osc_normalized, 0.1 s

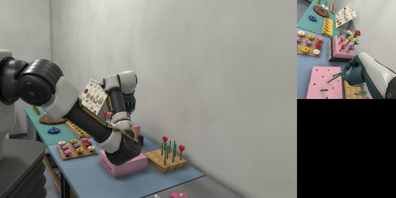R 493 -370 237, 0 0 -100, 100 5 0, 0, tips 16 37 124, 17 55 125, 6 44 69, -10 41 60, -21 40 55. Base. Camera -632 -452 587, 98 -3 -22, -2 -100 5

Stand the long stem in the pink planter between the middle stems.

[-0.002, -0.005, -0.006, 0.000, 0.000, 0.000, 1.00, 0.000, 0.000, 0.000, 0.000, 0.000, 0.000, 0.000, 0.000, 0.000, 0.000, 0.000, 0.000, 0.000, 0.000, 0.000, 0.000, 0.000, 0.000]
